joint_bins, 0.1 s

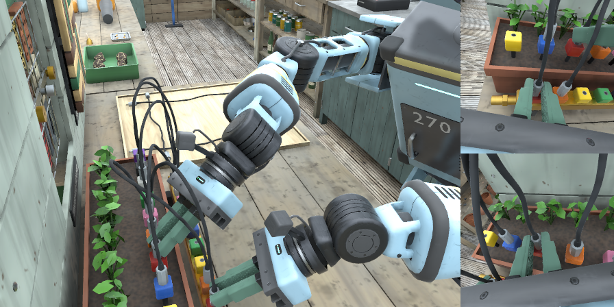R joints 128 5 -106 44 -120 46 60, 833 -95 155, 84 -2 -55, -3 -100 0, 13. L joints 113 9 -80 50 -110 33 9, 798 -1 108, 71 -49 -51, -58 -82 -1, 13. Torso joints 354. Base. Camera 1041 313 577, -55 -66 -52, -77 64 0

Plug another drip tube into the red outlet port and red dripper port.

128 128 128 127 129 129 127 1 128 128 128 128 128 128 128 1 128 128 128 128
